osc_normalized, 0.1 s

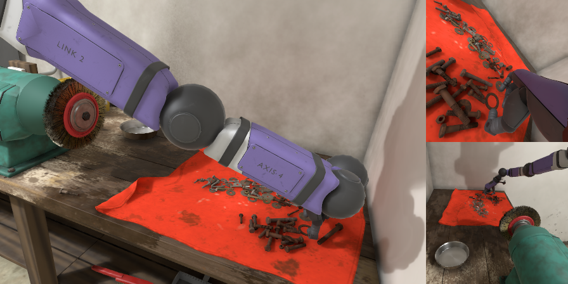R 375 482 17, 6 3 -100, -58 81 -1, 24, tips 16 18 106, 16 78 105, 6 36 87, -9 31 78, -19 32 70. Base. Camera 568 -101 467, -61 68 -41, 72 69 8

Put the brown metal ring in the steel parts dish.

[0.001, -0.002, -0.010, 0.000, 0.000, 0.000, 0.49, 0.000, 0.000, 0.000, 0.000, 0.000, 0.000, 0.000, 0.000, 0.000, 0.000, 0.000, 0.000, 0.000, 0.000, 0.000, 0.000, 0.000, 0.000]
